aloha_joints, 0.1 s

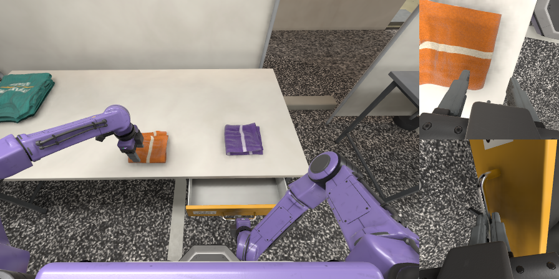R joints 67 16 32 111 -149 -90 79, 296 -124 689, 57 0 -82, 82 2 57, 10. L joints 84 56 76 94 -71 -83 -26, 517 294 881, 0 0 -100, -100 -1 0, 59. Torso joints 817. Base. Head 0 54. Camera 124 0 1522, 58 0 -81, 0 -100 0
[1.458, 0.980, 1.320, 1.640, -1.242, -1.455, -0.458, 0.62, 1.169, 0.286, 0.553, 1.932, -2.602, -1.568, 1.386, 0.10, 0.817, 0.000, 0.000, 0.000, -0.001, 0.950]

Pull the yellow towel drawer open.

[1.459, 0.982, 1.319, 1.643, -1.243, -1.455, -0.456, 0.62, 1.146, 0.300, 0.558, 1.969, -2.589, -1.565, 1.385, 0.00, 0.817, 0.000, 0.000, 0.000, -0.003, 0.950]
